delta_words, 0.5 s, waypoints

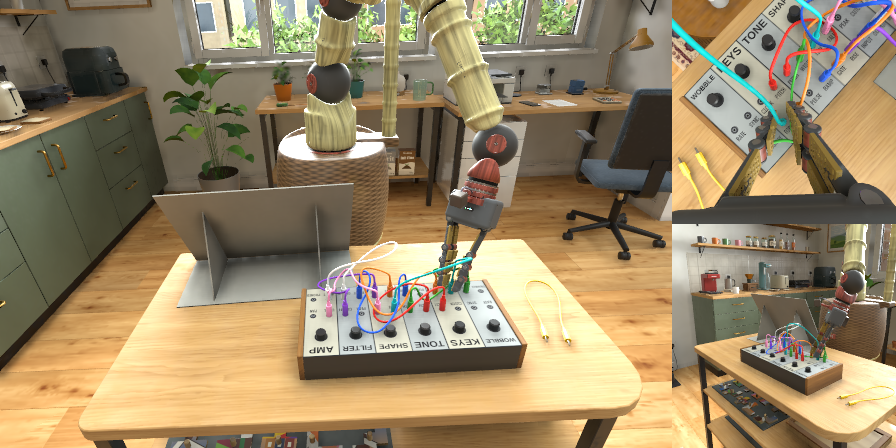R 219 481 633, -28 92 -29, -73 0 69, 19. Base. Camera 576, -2 48 88, 100 4 0

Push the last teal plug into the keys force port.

R right 10 up 25 away 12 tipaway 0 open 1 B500500500
